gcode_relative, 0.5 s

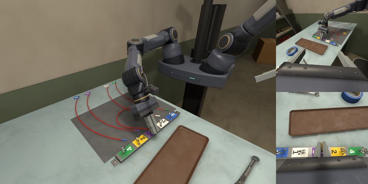R 669 116 36, 13 59 -79, 99 -5 12, 5. L 439 389 238, 55 -72 -43, -84 -49 -25, 110. Camera 1008 333 447, -65 -57 -51, -65 76 -2

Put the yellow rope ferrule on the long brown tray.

T1 G91 G1 X0.6 Y35.7 Z2.8 A0.3 B-0.8 C-1.7 S0.0
